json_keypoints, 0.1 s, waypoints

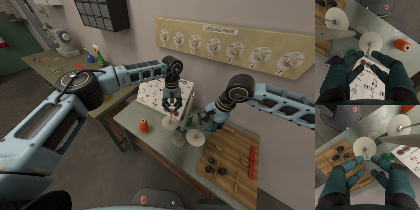R 414 -196 255, 5 11 -99, 86 49 10, 15, tips 19 -16 131, 19 15 131, -19 15 131, -19 -16 131. L 508 -41 256, -6 -11 -99, 1 99 -11, 15, tips 19 16 131, 19 -15 131, -19 -15 131, -19 15 131. Base. Camera 133 5 672, 68 6 -74, 8 -100 0
{"right": {"points": [407.8, -208.8, 374.2, 399.0, -204.0, 253.3, 429.0, -187.0, 256.8], "thumb": [18.6, -15.7, 131.1], "index": [18.6, 15.2, 131.0], "middle": [-18.6, 15.4, 130.9], "ring": [-18.6, -15.5, 131.0]}, "left": {"points": [515.0, -28.5, 374.8, 507.9, -23.9, 253.9, 507.4, -58.9, 257.7], "thumb": [18.9, 16.0, 131.3], "index": [18.6, -15.4, 131.3], "middle": [-18.6, -15.4, 130.8], "ring": [-18.6, 15.0, 130.8]}, "base": [0.0, 0.0, 0.000]}

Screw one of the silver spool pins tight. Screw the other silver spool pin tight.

{"right": {"points": [408.6, -208.4, 374.9, 400.5, -203.3, 254.1, 429.3, -187.0, 257.5], "thumb": [18.7, -13.1, 131.1], "index": [18.6, 12.7, 131.0], "middle": [-18.6, 13.5, 130.8], "ring": [-18.6, -13.1, 131.0]}, "left": {"points": [515.3, -28.8, 374.9, 508.2, -24.6, 254.0, 507.1, -58.2, 257.6], "thumb": [19.0, 13.4, 131.2], "index": [18.6, -13.0, 131.2], "middle": [-18.6, -13.4, 130.8], "ring": [-18.6, 13.1, 130.8]}, "base": [0.0, -0.2, -0.001]}
